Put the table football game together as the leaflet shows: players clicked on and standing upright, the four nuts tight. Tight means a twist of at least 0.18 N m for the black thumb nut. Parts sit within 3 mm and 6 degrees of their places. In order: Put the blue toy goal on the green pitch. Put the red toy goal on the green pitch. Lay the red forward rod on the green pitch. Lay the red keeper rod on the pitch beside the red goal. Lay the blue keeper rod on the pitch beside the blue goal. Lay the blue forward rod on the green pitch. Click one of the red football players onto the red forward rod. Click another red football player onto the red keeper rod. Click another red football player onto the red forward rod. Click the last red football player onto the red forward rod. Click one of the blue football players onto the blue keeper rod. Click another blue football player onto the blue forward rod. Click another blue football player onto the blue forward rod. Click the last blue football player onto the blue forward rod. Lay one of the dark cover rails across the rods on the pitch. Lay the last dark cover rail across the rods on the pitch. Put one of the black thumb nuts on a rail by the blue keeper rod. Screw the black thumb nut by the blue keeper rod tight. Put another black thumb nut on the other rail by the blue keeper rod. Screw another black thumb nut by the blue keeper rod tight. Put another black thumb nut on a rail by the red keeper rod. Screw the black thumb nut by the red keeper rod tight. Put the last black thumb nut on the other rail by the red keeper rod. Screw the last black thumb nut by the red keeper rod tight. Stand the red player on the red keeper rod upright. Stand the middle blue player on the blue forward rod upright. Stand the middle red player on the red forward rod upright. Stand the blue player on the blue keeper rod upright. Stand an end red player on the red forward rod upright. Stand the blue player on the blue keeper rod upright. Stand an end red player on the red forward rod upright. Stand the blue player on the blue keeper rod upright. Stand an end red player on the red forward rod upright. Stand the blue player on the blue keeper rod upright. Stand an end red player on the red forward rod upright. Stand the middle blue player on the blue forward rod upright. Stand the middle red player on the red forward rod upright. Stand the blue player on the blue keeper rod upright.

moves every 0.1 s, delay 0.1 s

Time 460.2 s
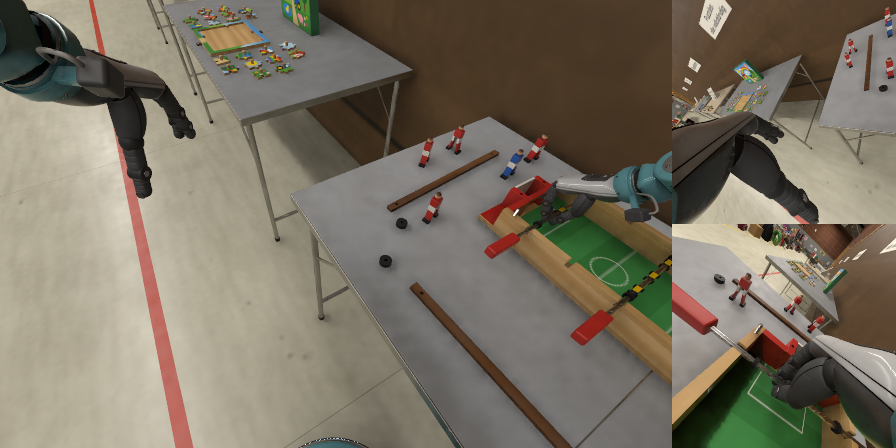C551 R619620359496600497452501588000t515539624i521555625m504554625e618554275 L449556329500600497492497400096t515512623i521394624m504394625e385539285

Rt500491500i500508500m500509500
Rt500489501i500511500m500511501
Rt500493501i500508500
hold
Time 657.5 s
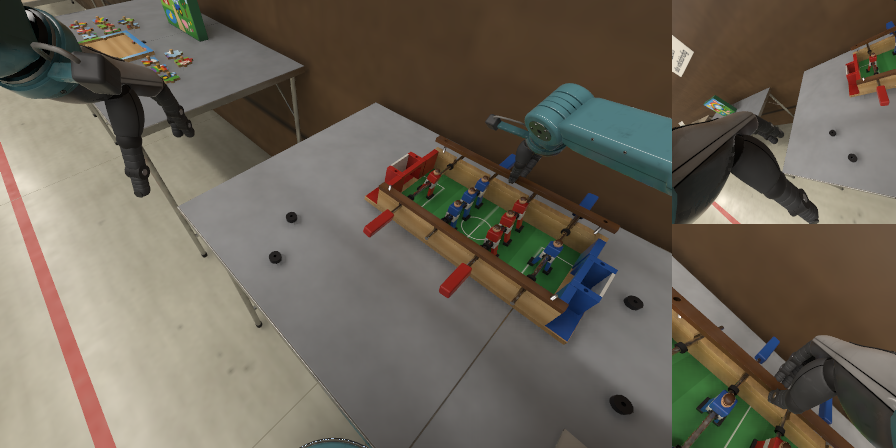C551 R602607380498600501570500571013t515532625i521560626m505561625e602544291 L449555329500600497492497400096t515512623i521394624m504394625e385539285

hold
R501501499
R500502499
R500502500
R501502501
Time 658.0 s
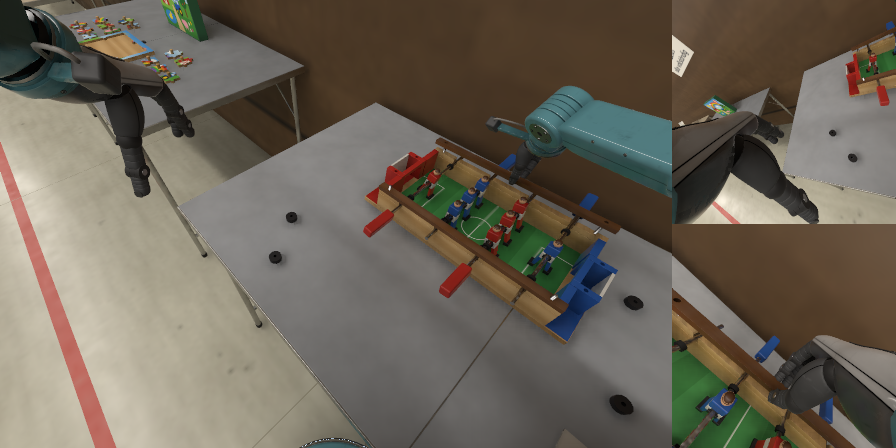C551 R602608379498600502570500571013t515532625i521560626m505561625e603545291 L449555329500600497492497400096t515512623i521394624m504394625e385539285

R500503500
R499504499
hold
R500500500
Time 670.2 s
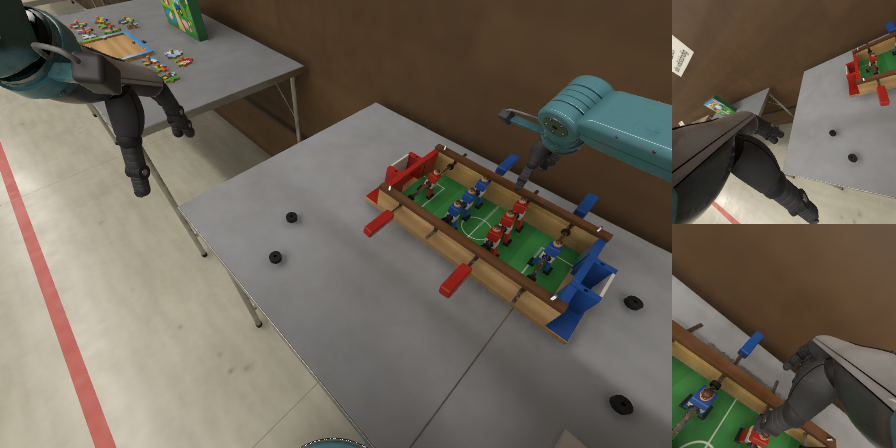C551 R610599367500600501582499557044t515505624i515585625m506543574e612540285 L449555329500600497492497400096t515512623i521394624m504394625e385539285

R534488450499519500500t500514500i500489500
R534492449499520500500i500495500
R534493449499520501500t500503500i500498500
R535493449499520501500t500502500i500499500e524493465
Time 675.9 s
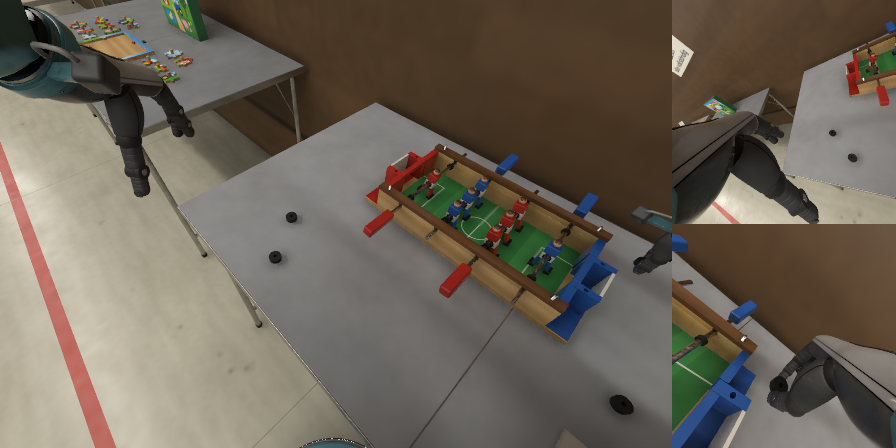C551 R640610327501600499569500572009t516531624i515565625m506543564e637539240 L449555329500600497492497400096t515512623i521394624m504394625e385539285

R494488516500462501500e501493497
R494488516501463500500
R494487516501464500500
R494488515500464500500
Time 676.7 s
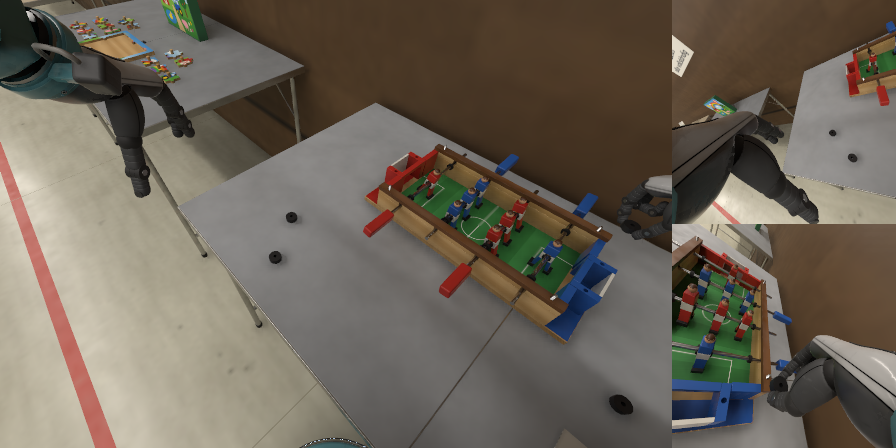C551 R635600341500600499471501596009t516531624i515565625m506544563e634538251 L449555329500600497492497400096t515512623i521394624m504394625e385539285

R493502514501468500500
R495510510500475500500
R497516506500484500500
R499517503500492500500
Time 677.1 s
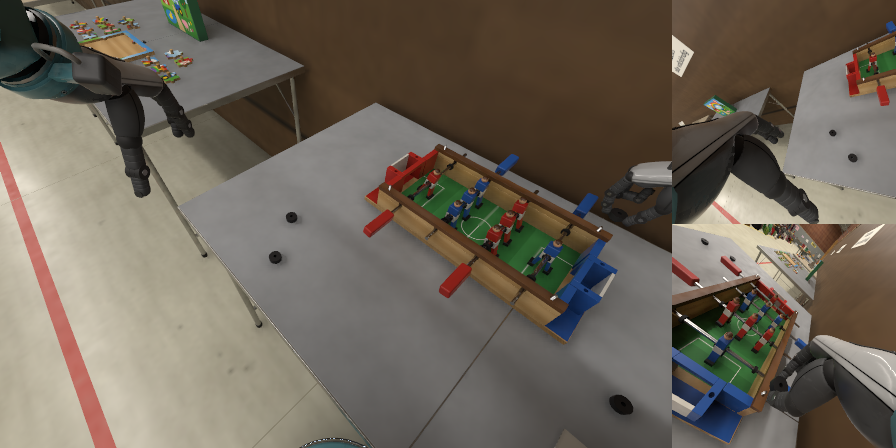C551 R633602346500600500434500575009t516531624i515565625m506544563e628543265 L449555329500600497492497400096t515512623i521394624m504394625e385539285

R500510501
hold
R500500500500500499500
hold
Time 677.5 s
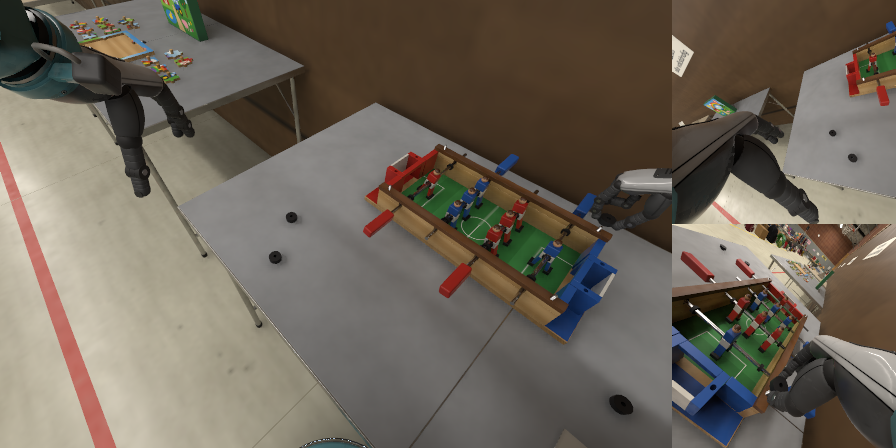C551 R633606346500600500431500572009t516531624i515565625m506544563e627545267 L449555329500600497492497400096t515512623i521394624m504394625e385539285

hold
R502502499
R502505499
R501505499
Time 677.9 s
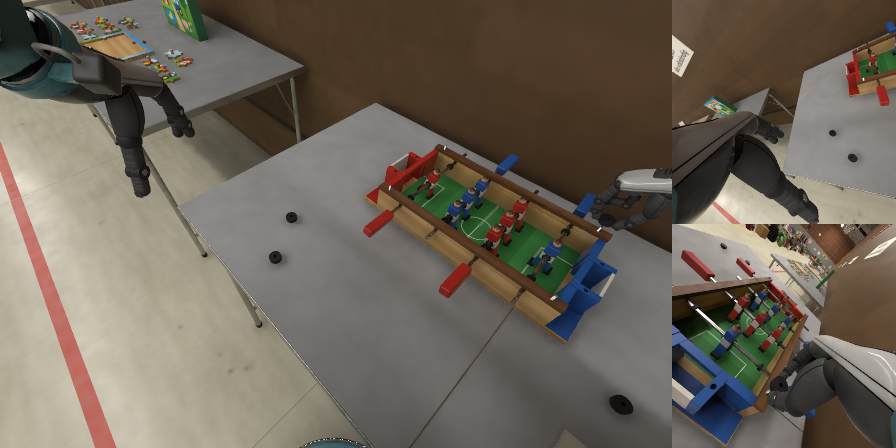C551 R633607346500600500431500572009t516531624i515565625m506544563e626545267 L449555329500600497492497400096t515512623i521394624m504394625e385539285

hold
R501502500
R500503500
R500503500
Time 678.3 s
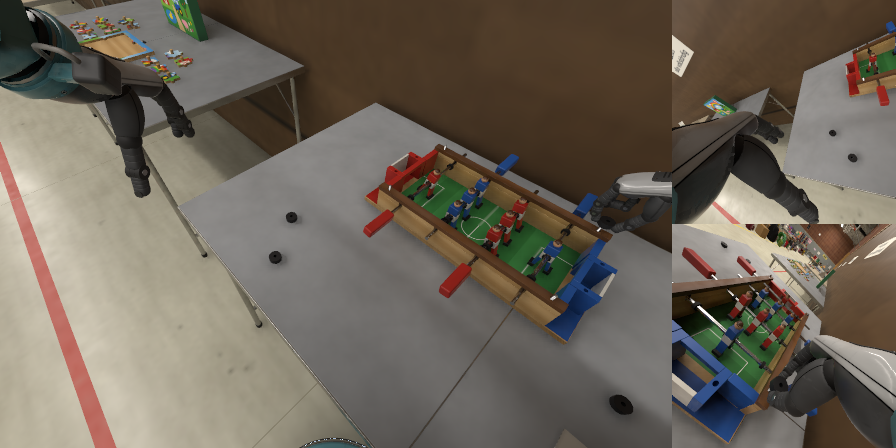C551 R633608346500600500431500572009t516531624i515565625m506544563e626546267 L449555329500600497492497400096t515512623i521394624m504394625e385539285

R500503500
hold
hold
hold
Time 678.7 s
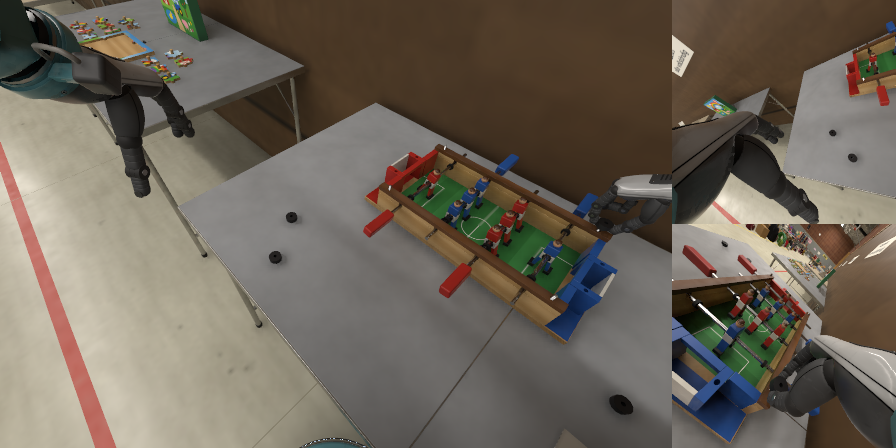C551 R633609346500600500431500572009t516531624i515565625m506544563e626546267 L449555329500600497492497400096t515512623i521394624m504394625e385539285

R500502500500512500500e509493487
R500503499499524500500
R500503498500531500500
R500502499500534500500
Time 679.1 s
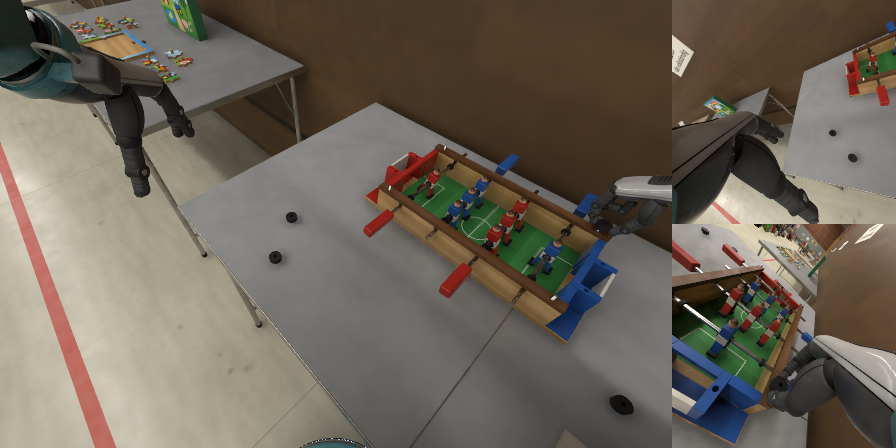C551 R633609346500600499449501586009t516531624i515565625m506544563e631543259 L449555329500600497492497400096t515512623i521394624m504394625e385539285

R501502499500535500500e509486482
R500502499500533500500
R500502499500532500500
R500502499500532500500
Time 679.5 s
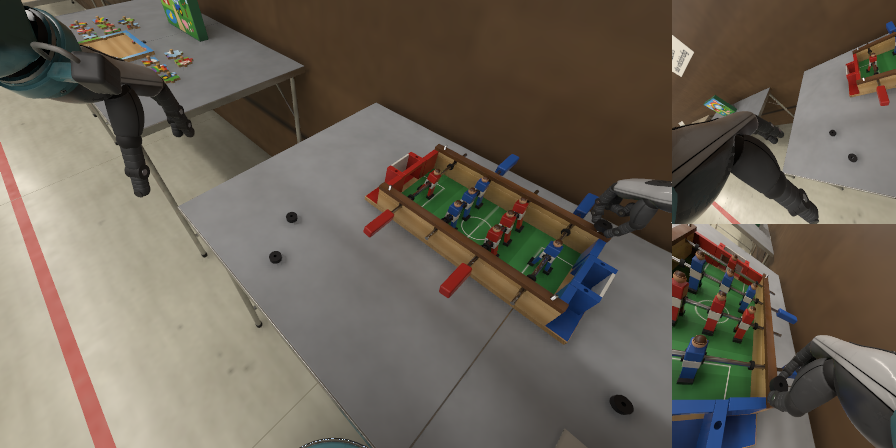C551 R633610346500600499495501600009t516531624i515566625m506544563e634538254 L449555329500600497492497400096t515512623i521394624m504394625e385539285

R500502499500534500500e500504499
R500502499500539500500
R501502499500543500500
R501502500500548500500
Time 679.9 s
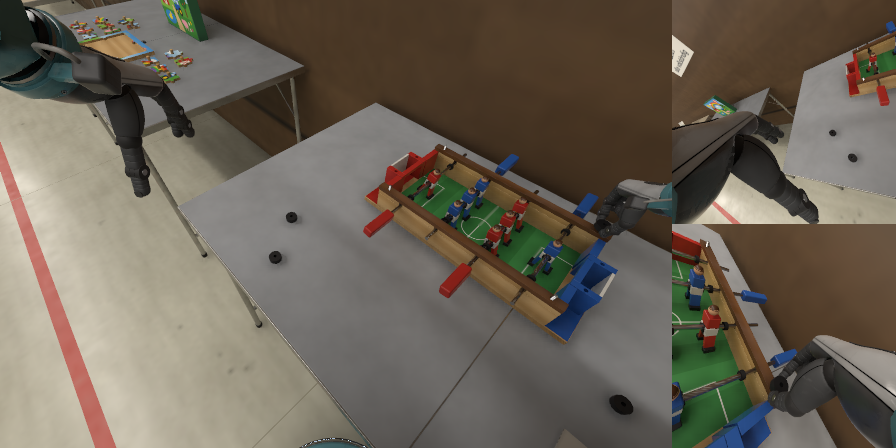C551 R633610346499600500553500585009t515531624i515566625m506544563e633539256 L449555329500600497492497400096t515512623i521394624m504394625e385539285

R500502500499553500500
R500502500499555499500
R500502499499555499500
R500501499499555500500
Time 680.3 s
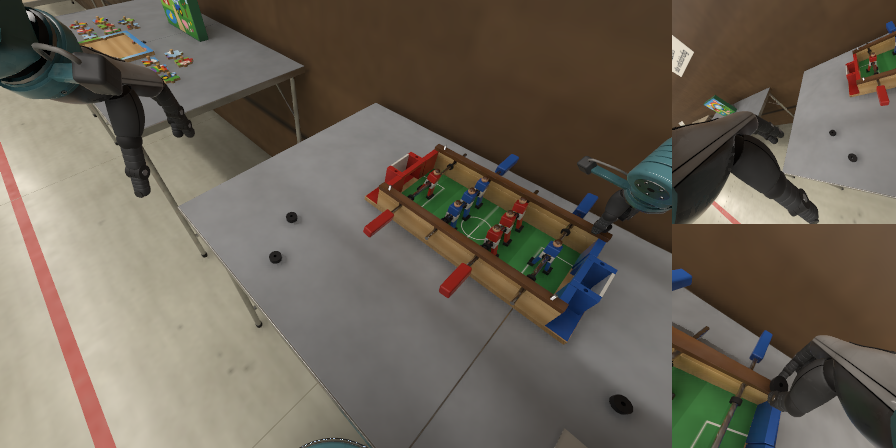C551 R633610346500600501597500524009t516531624i515565625m506544563e625542270 L449555329500600497492497400096t515512623i521394624m504394625e385539285

R500502499499554500500e464508542
R500502499499548500500
R500501500499542499500
R500501499499534500500
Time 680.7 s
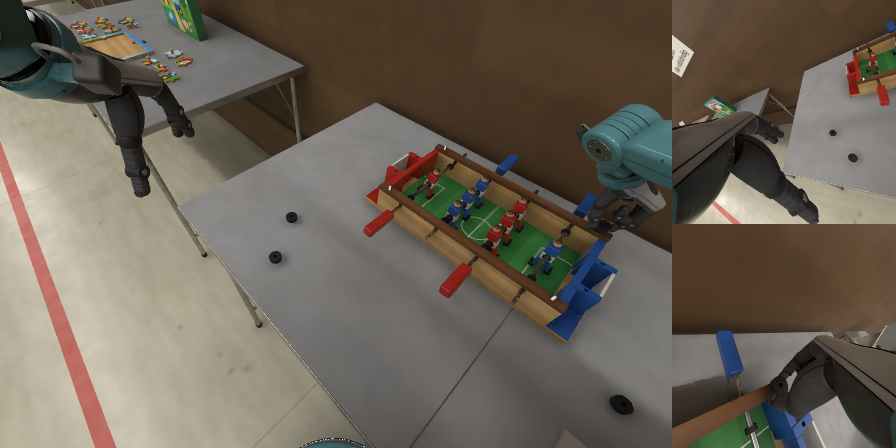C551 R633610346500600501592501462010t515530624i515565625m506544563e609546286 L449555329500600497492497400096t515512623i521394624m504394625e385539285

R499501499499519500500
hold
R500501499500501500500
hold
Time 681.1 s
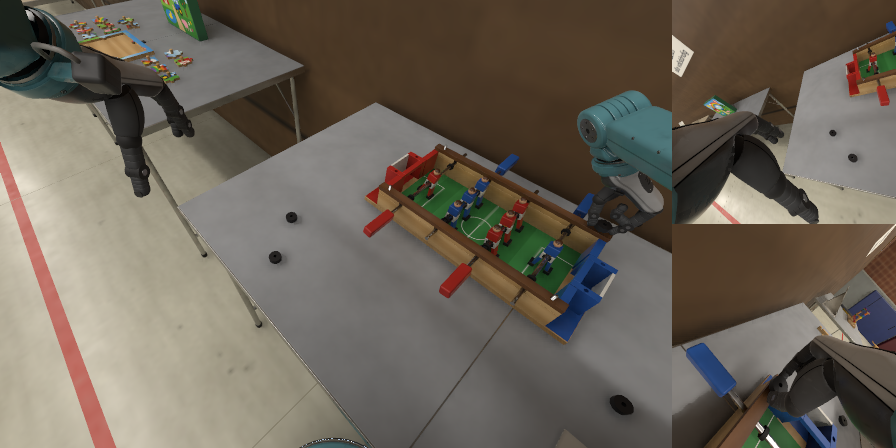C551 R632610346500600500580500440010t516530624i515565625m506544563e603547290 L449555329500600497492497400096t515512623i521394624m504394625e385539285

R500500500
hold
hold
hold
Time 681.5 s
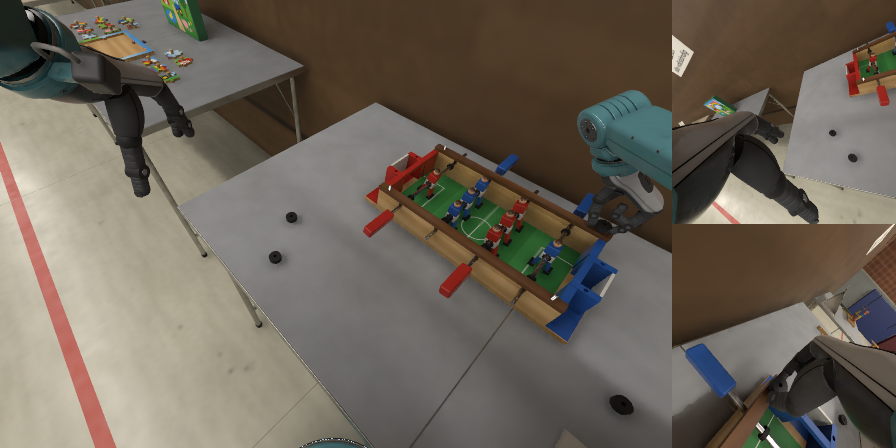C551 R633609346500600500580500440010t516530624i515565625m506544563e603547290 L449555329500600497492497400096t515512623i521394624m504394625e385539285

hold
R500500500500500500500
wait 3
Rt500510497i501491497
Rt500502500i500498500
Rt500499500i500501500
Rt500499500i500501500
Rt500498500i500502500
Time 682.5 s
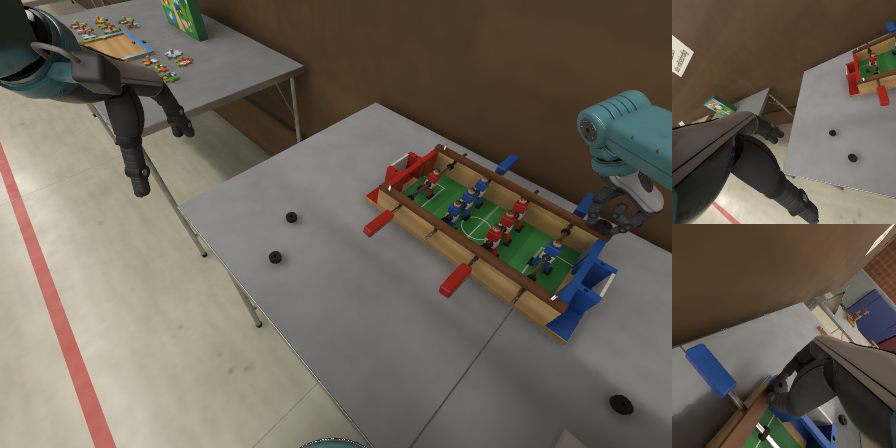C551 R633609346500600500580500440014t516527624i515568625m506544563e602547290 L449555329500600497492497400096t515512623i521394624m504394625e385539285

Rt500498500i500502500
Rt499494500i500505500m500499503
Ri500504500m500500506
Rm500499507
Rm500500506
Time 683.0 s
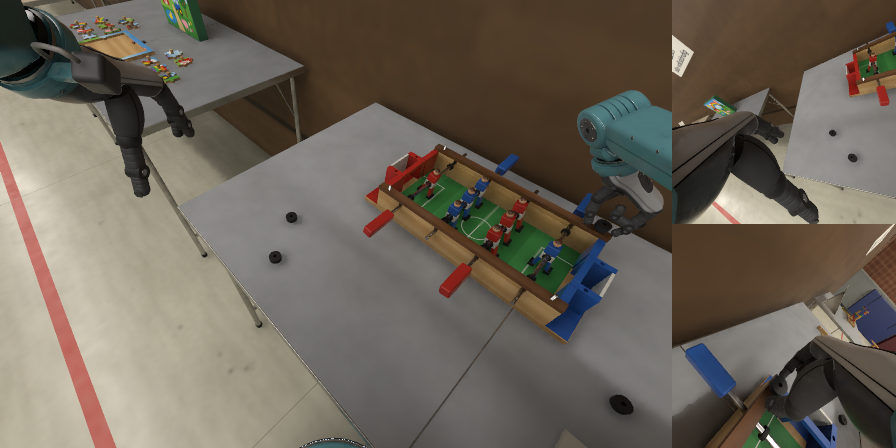C551 R633610346500600500580500440020t515522624i515572625m506544569e602547290 L449555329500600497492497400096t515512623i521394624m504394625e385539285

R500500500500494500500m500500505
R500500500500481500500m500500502
R499500503500475500500m500500502
R494500512500482500500
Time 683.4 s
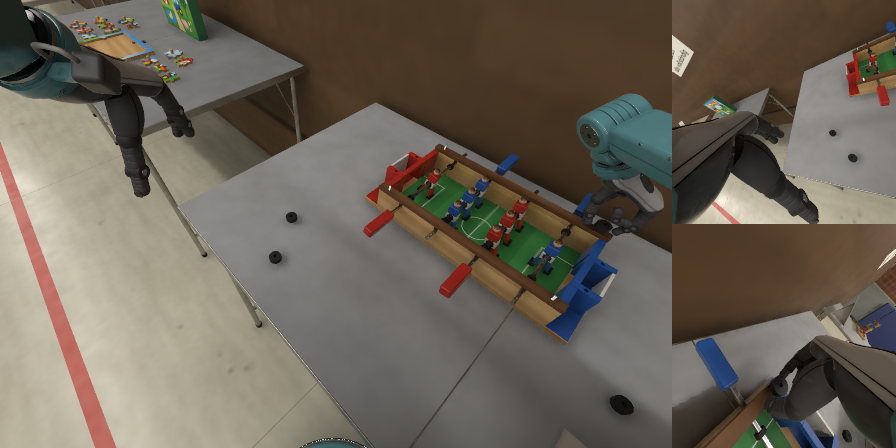C551 R632610347500600500592500462021t515522624i515572625m506543573e609546286 L449555329500600497492497400096t515512623i521394624m504394625e384539285

R492499515500490500500
R495499505500490500500
R498500491500488500500
R499500485500487501500
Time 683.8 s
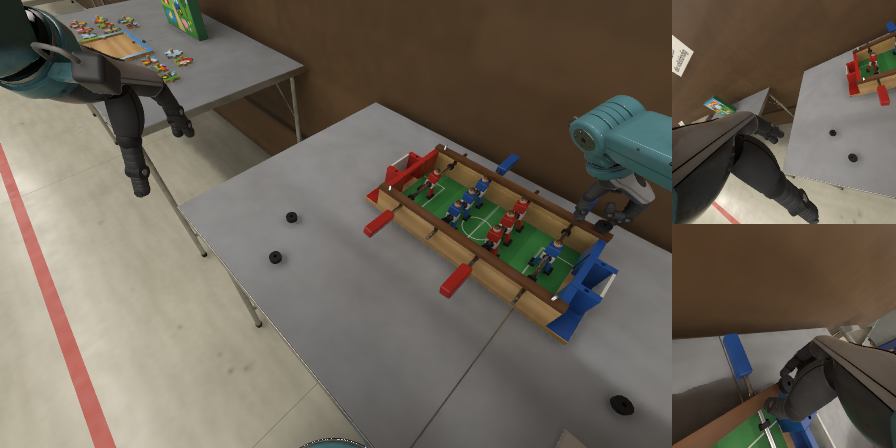C551 R630609348501600500597500477022t515522624i516574626m506543574e612546283 L449555329500600497492497400096t515512623i521394624m504394625e384539285

R496500485500487501500i500497500
R493500487500486500500
R491501489500486500500i500495499
R490501492500487501500e512494487
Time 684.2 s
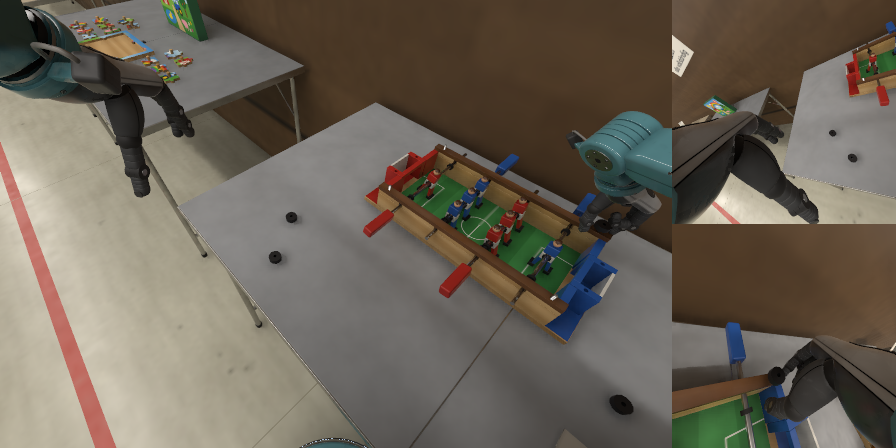C551 R628609343501600500600499495023t515522624i515575626m506543574e621545275 L449555329500600497492497400096t515512623i521394624m504394625e385539285

R488500495500487501500i500494499
R487499498500486500500i500494499
R487500501500486500500
R488500505500486500500i501495500
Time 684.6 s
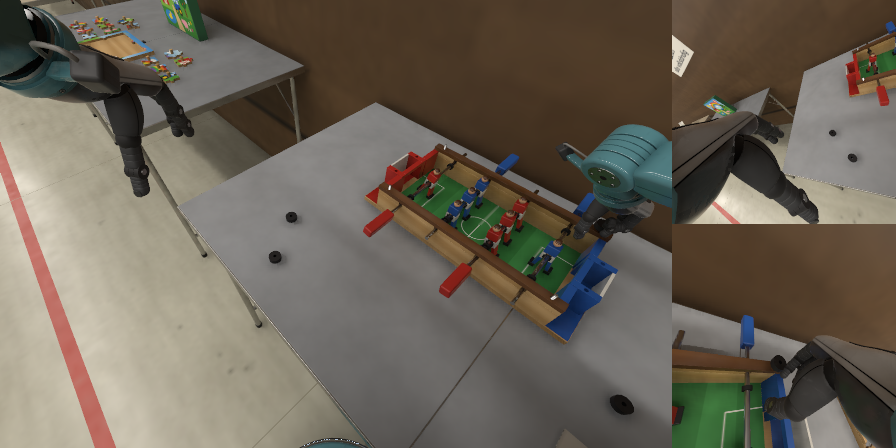C551 R623609341500600500599500515021t515522624i514571625m506543574e624543271 L449555329500600497492497400096t515512623i521394624m504394625e385539285

R492500509500486500500
R499500511500486500500i501500500
R505500510500486500500i500503500
R509500508500487500500
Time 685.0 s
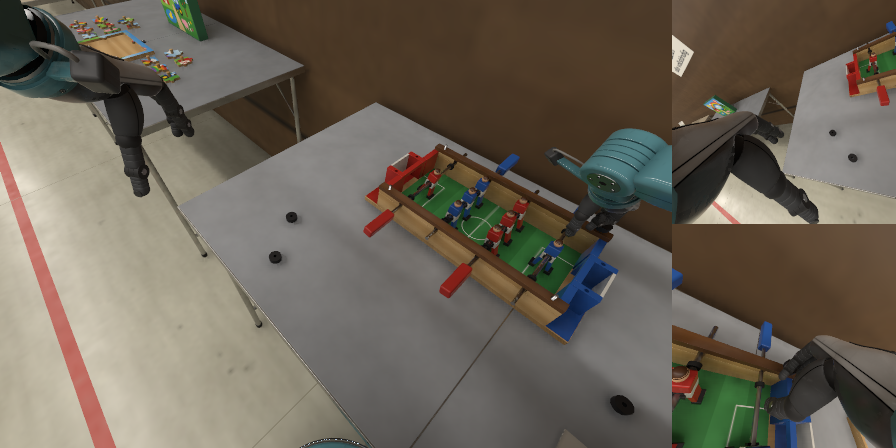C551 R622609345500600500594500535020t515522624i516569625m506543574e625543270 L449555329500600497492497400096t515512623i521394624m504394625e385539285

R511500505500487500500
R513500502500487500500i499503501
R515500499500486500500i499505501
R515501496500486500500
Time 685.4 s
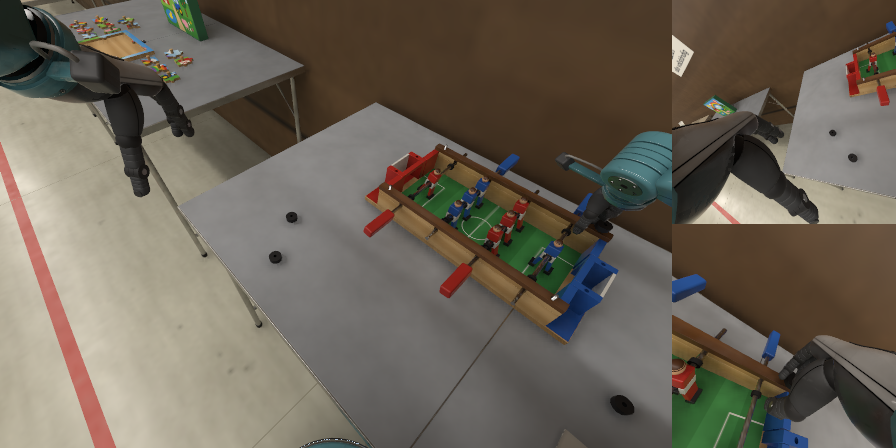C551 R627609347500600500583500556020t515522624i516570625m506543574e628542266 L449555329500600497492497400096t515512623i521394624m504394625e385539285

R515501493500487500500i499505500
R514501490500488500500
R511501487500487501500
R507501486500487501500i499498500
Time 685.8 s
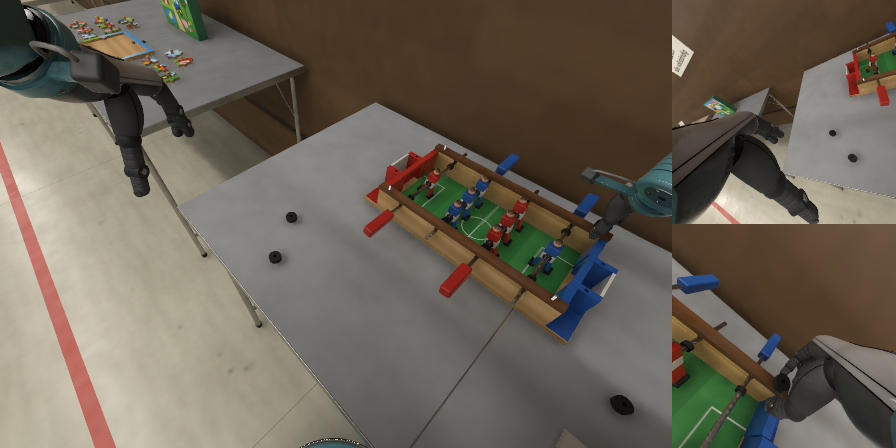C551 R632609343500600500573500569023t515522624i515576625m506543574e632541258 L449555329500600497492497400096t515512623i521394624m504394625e385539285

R503500487500486500500
R500500487500486500500i500497500
R497500487500486500500i500496500
R495500488500487500500i501495499
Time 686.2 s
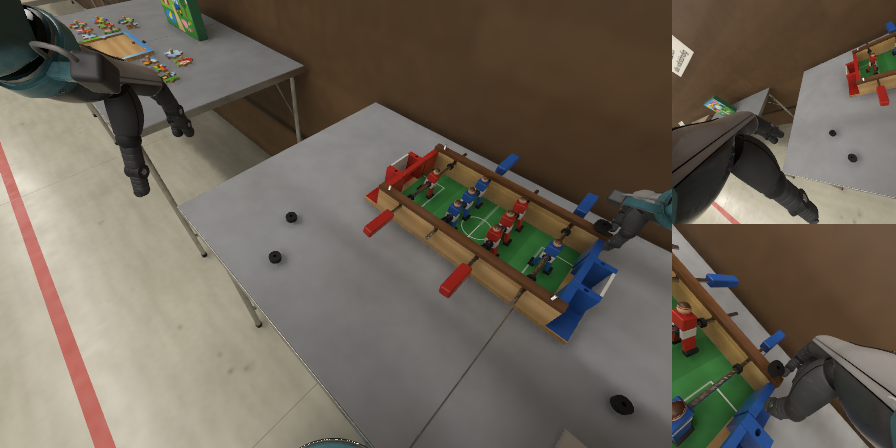C551 R632609337500600500555500583023t515522624i514577626m506543574e635540249 L449555329500600497492497400096t515512623i521394624m504394625e385539285

R492500491500487500500i501494499
R489500494500486501500i502493499
R487500499500486501500
R489501505500486500500e499498504
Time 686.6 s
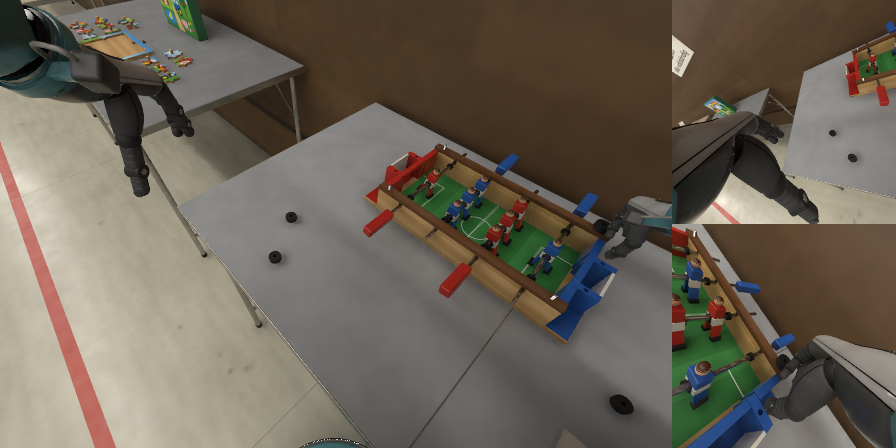C551 R628609336500600500538500593020t515522624i516570625m506543574e636539245 L449555329500600497492497400096t515512623i521394624m504394625e385539285

R494501510499486500500i500501501e498498508
R499500512500486500500i500503501e498498509
R503501512500486500500
R506500512500486500500i499503500
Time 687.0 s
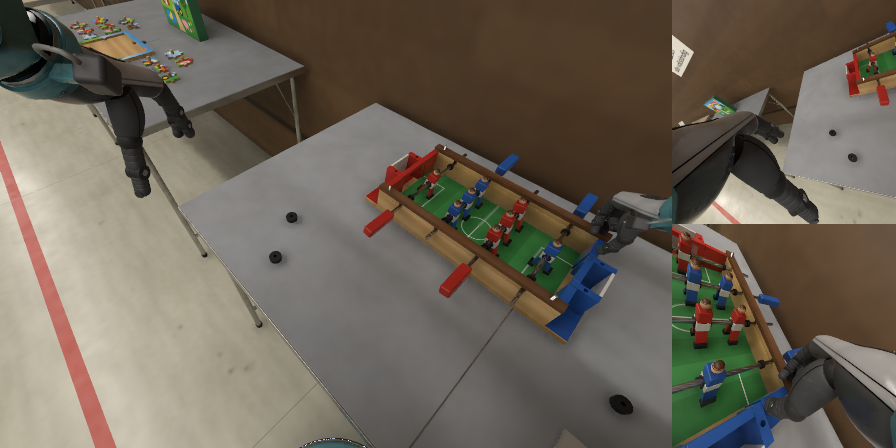C551 R627610340500600500520500598020t515522624i516569625m506543574e635539248 L449555329500600497492497400096t515512623i521394624m504394625e385539285

R509500511500487500500i499504500
R511499509500487500500
R514499506500487500500i498505500
R516500503500487500500
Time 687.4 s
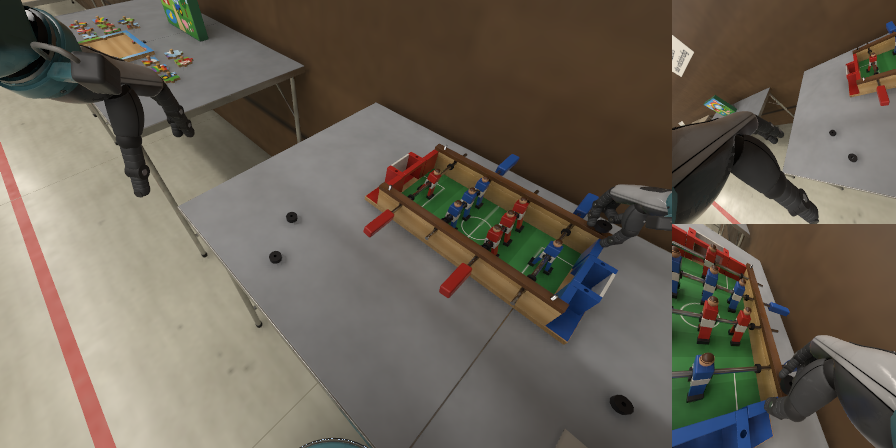C551 R631610344500600500497500600022t515522624i515574625m506543574e634539251 L449555329500600497492497400096t515512623i521394624m504394625e385539285

R517500500500487500500
R515501497500486500500i499499500
R512500495500486500500
R510500492500486500500i500497500
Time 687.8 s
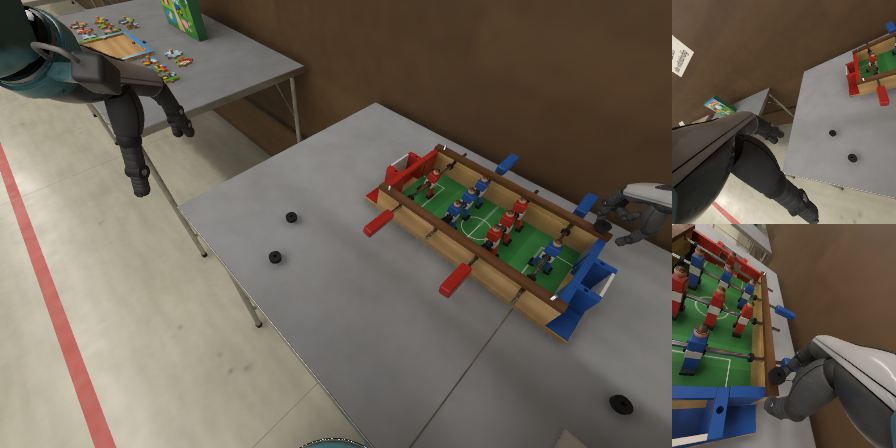C551 R637610343500600500480500598023t515522624i514576625m506543574e634541252 L449555329500600497492497400096t515512623i521394624m504394625e385539285

R508500490500486500500i501496500
R506500489500486500500i501496500
R503501488500486500500i502495500
R498501487500486500500i502493500
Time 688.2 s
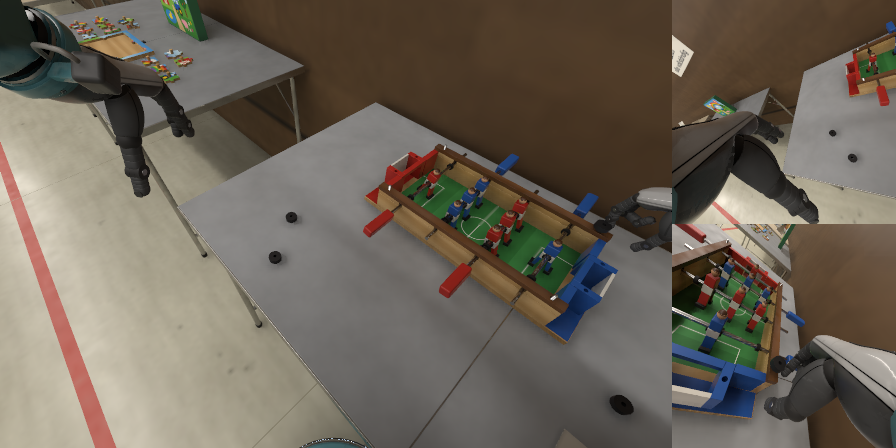C551 R640610339500600500461500592023t515522624i514576626m506543574e634542251 L449555329500600497492497400096t515512623i521394624m504394625e385539285

R495501488499488500500i502493500
R494501494499492500500
Ri501500500
Ri500502500
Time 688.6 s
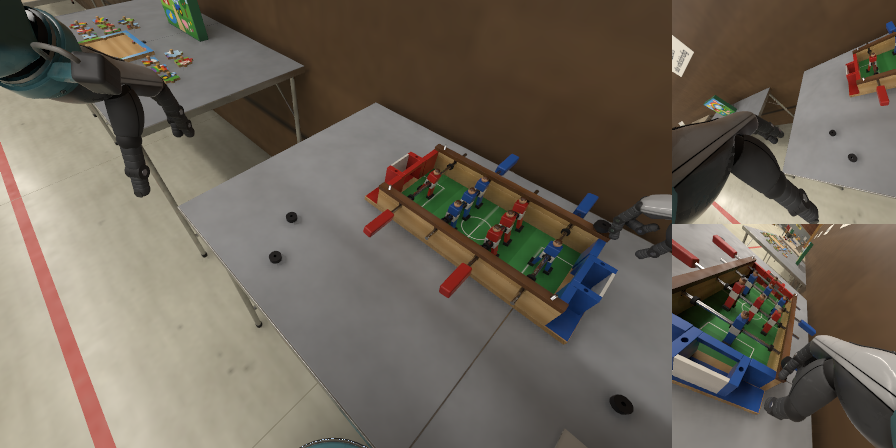C551 R638610336500600500451500587020t515522624i516570626m506543574e634543251 L449555329500600497492497400096t515512623i521394624m504394625e385539285

hold
Ri499503500
R495500500i499503500
R488499500
R485499503
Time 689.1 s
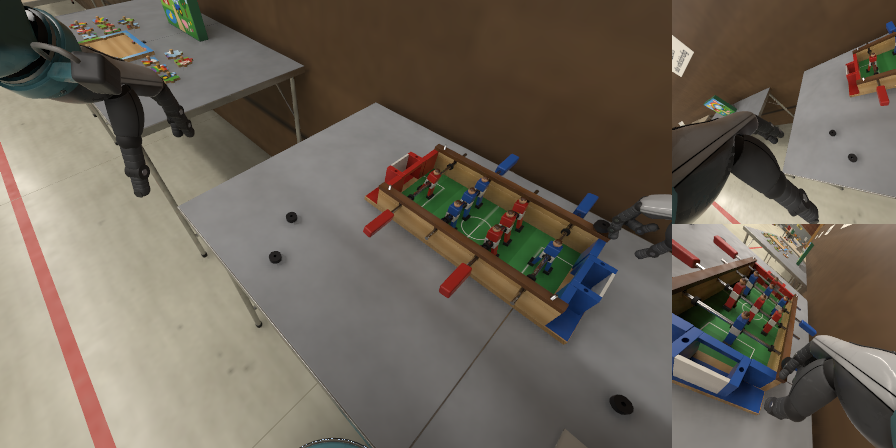C551 R636610335500600499451500587020t515522624i515570625m506543574e634542250 L449555329500600497492497400096t515512623i521394624m504394625e385539285

R487500508i500505500
R490500512
R494500514i499507500
R499500515
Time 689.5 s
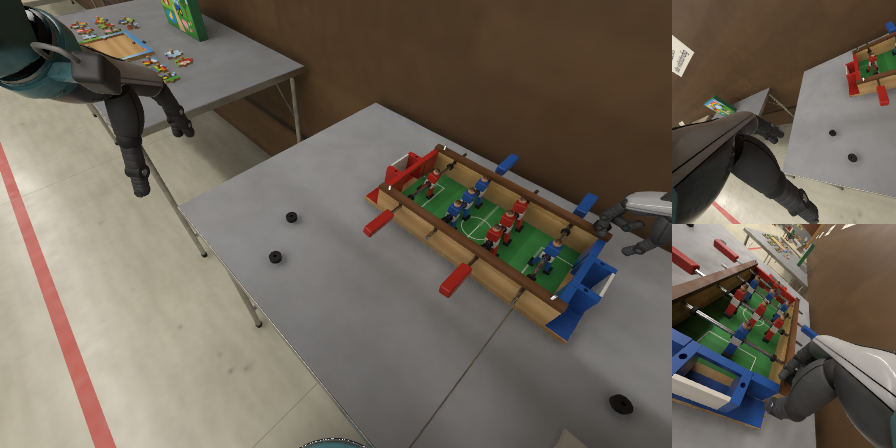C551 R632610339500600499450501587020t515522624i516571625m506543574e633543253 L449555329500600497492497400096t515512623i521394624m504394625e385539285

R504500514501501499500
R509500512i499504501
R512500509i499502501
R513500504i499499500
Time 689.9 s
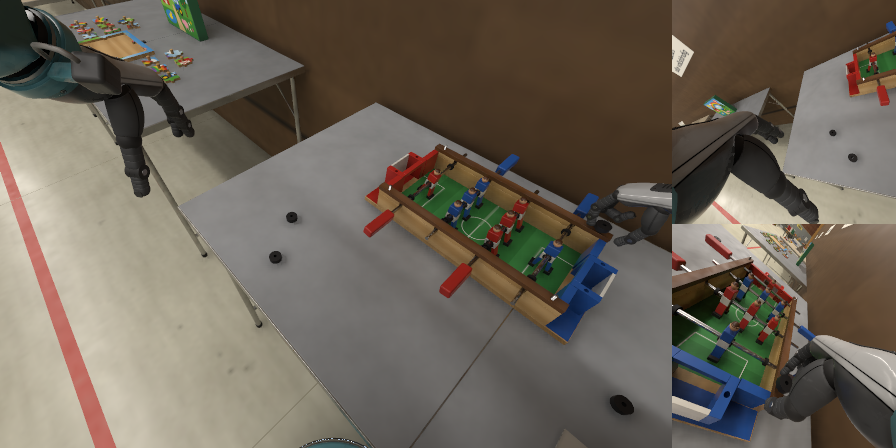C551 R634610344500600500451500587023t515522624i515577626m506543574e631544258 L449555329500600497492497400096t515512623i521394624m504394625e385539285

R512500499500500500500i500497500
R511500495i500496500e501497500
R510500491i501495500
R508500488
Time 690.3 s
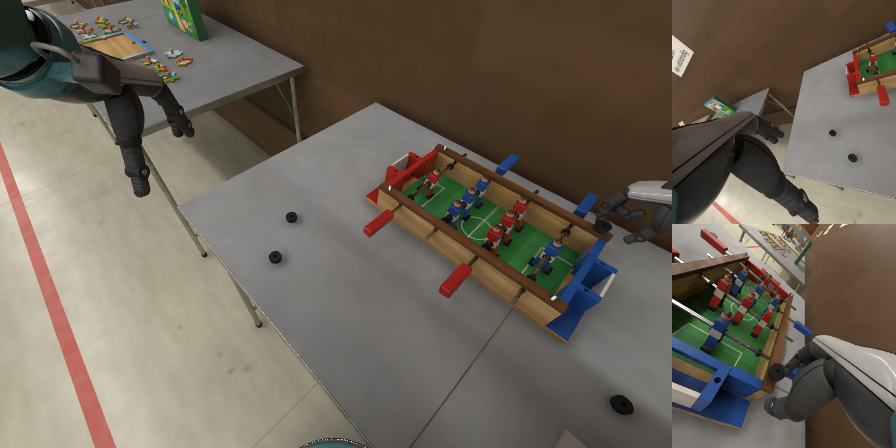C551 R639609343500600500451500587024t515522624i514577626m506543574e631543258 L449555329500600497492497400096t515512623i521394624m504394625e385539285

R505501485i501493499
R499500484i501492499
R493500483i502492499
R487501489
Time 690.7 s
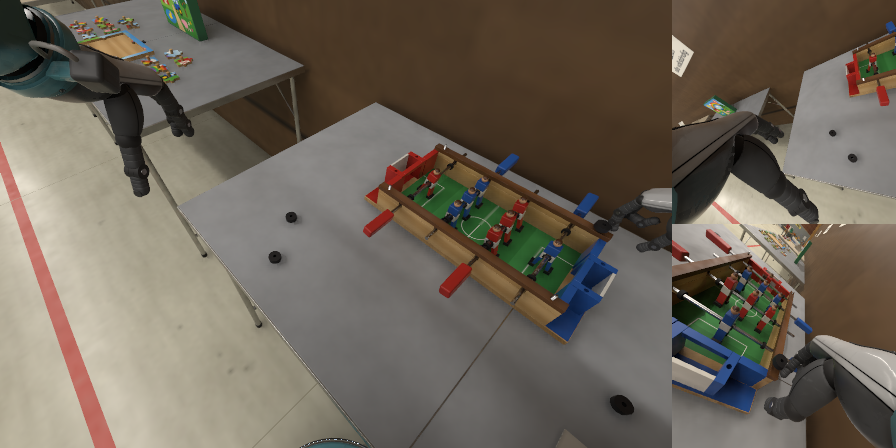C551 R639609337500600500451500587020t515522624i515570625m506543574e634542251 L449555329500600497492497400096t515512623i521394624m504394625e385539285

R484501496i501500500
R485500503i499503500
R488499508
R491499512i499503501
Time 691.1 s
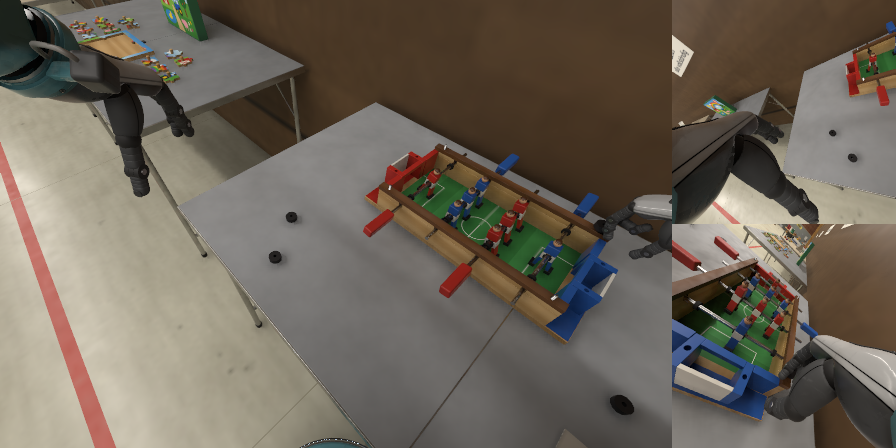C551 R634610336500600500451500587019t515522624i516568624m506543574e634542250 L449555329500600497492497400096t515512623i521394624m504394625e385539285

R493500514i499505501
R499500515i499507501
R504500514i499507501
R509500513i498508501
